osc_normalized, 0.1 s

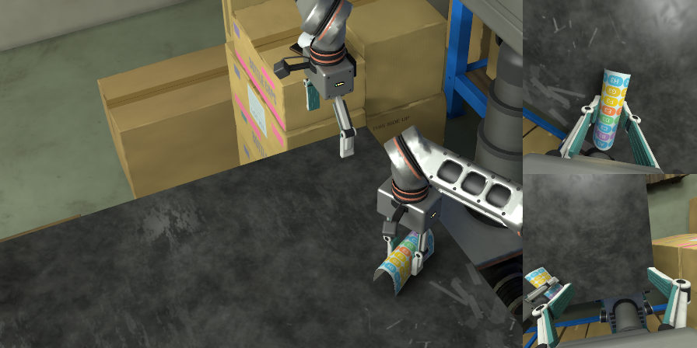R 495 22 171, 0 0 -100, 0 -100 0, 144. L 454 265 28, 0 0 -100, 47 -88 0, 40. Camera 988 1147 1227, -21 -70 -69, -93 36 -8

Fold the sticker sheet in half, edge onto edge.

[0.000, 0.000, 0.000, 0.000, 0.000, 0.000, -1.00, 0.000, 0.000, 0.000, 0.000, 0.000, 0.000, 0.55]
